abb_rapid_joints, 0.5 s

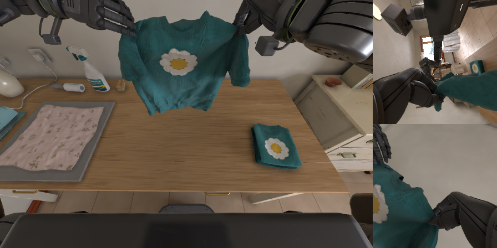R joints 97 58 -63 136 49 -71 64, 480 -116 1277, 61 22 -76, 71 26 65, 0, tips 13 36 105, 19 43 106, 3 40 105, -10 38 102, -23 40 92. L joints 124 59 -108 96 -6 62 52, 484 132 1276, 48 -71 -52, 71 66 -25, 0, tips 14 -30 106, 18 -42 106, 3 -41 107, -10 -38 102, -23 -39 92. Torso joints 743. Base. Head 0 54. Camera 125 1 1403, 58 0 -81, 0 -100 0
T_ROB_R: MoveAbsJ [97.2,58.2,-62.8,136.3,49.1,-70.7,64.1], vmax, fine, tool0;
T_ROB_R: g_MoveTo 0.0;
T_ROB_R: Set_thumb [12.8,35.7,105.0];
T_ROB_R: Set_index [18.7,43.3,105.9];
T_ROB_R: Set_middle [3.5,40.3,105.5];
T_ROB_R: Set_ring [-10.2,37.7,101.7];
T_ROB_R: Set_little [-22.7,39.9,92.1];
T_ROB_L: MoveAbsJ [123.8,59.4,-107.6,96.2,-5.8,61.8,52.3], vmax, fine, tool0;
T_ROB_L: g_MoveTo 0.0;
T_ROB_L: Set_thumb [13.9,-30.1,105.7];
T_ROB_L: Set_index [18.1,-42.3,105.6];
T_ROB_L: Set_middle [3.4,-40.6,106.7];
T_ROB_L: Set_ring [-10.4,-38.5,102.5];
T_ROB_L: Set_little [-22.8,-39.4,91.8];
Set_torso [743.4];
Set_base [0.0,0.0,0.0];
Set_head [-0.1,54.4];

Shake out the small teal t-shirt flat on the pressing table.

T_ROB_R: MoveAbsJ [101.3,53.8,-60.4,127.0,55.6,-71.5,57.5], vmax, fine, tool0;
T_ROB_R: Set_thumb [18.1,72.9,81.7];
T_ROB_R: Set_index [14.7,19.7,93.7];
T_ROB_R: Set_middle [5.0,29.3,98.9];
T_ROB_R: Set_ring [-10.2,38.5,102.1];
T_ROB_R: Set_little [-23.1,40.3,92.1];
T_ROB_L: MoveAbsJ [125.0,54.0,-104.6,86.2,-5.1,67.5,56.1], vmax, fine, tool0;
T_ROB_L: Set_thumb [18.5,-69.8,82.8];
T_ROB_L: Set_index [14.9,-20.5,94.3];
T_ROB_L: Set_middle [4.6,-27.2,98.8];
Set_base [0.1,0.0,0.0];
